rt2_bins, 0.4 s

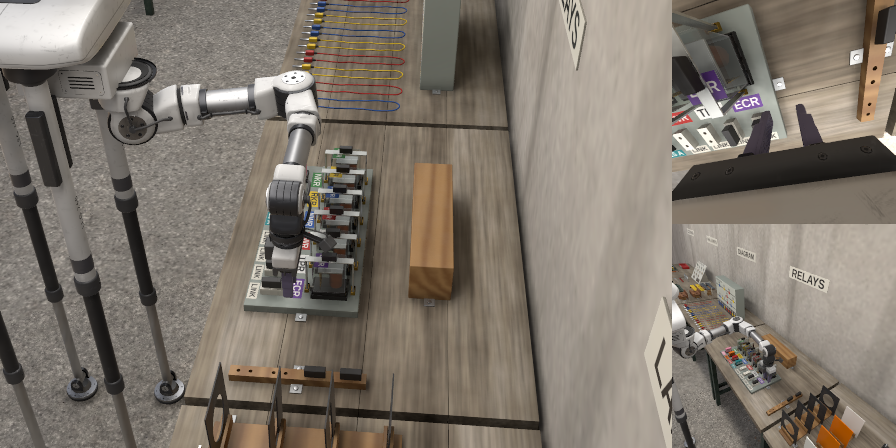R 621 -300 103, -1 0 -100, 0 -100 0, 34. Base. Camera 854 -1577 1312, -8 77 -63, 100 10 -1

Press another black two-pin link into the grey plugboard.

0 156 62 130 128 128 128 177 128 128 128
